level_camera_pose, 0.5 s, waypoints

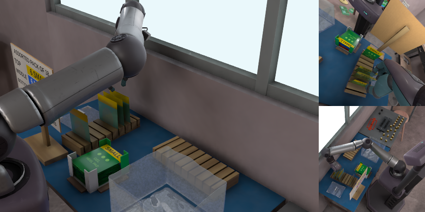R -134 541 1141, 15 98 9, -80 17 -58, 14, tips 15 26 124, 15 68 125, 6 43 74, -10 40 66, -21 39 60. Base. Camera 707, 0 48 88, 100 -1 0
R467635535515598509420517442014t500500500i500500500m500500500r500500500l500500500 B500500500

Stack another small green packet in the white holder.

R466639538512598513432517429014t500501500i499499500r500500499
